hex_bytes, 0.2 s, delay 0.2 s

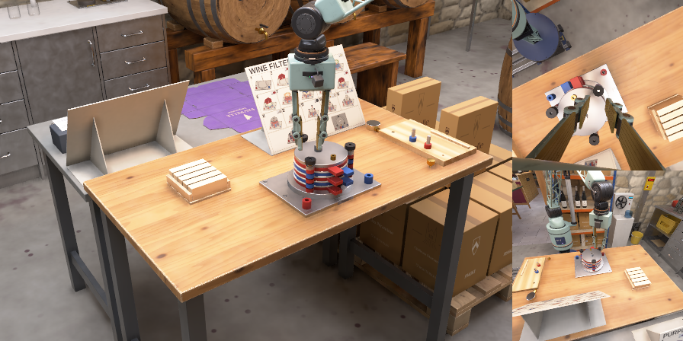R 133 739 1506, 0 100 0, -100 0 -2, 40. Camera 899, -1 48 88, 100 2 0

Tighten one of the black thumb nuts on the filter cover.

7797E27FE8067E6467C53
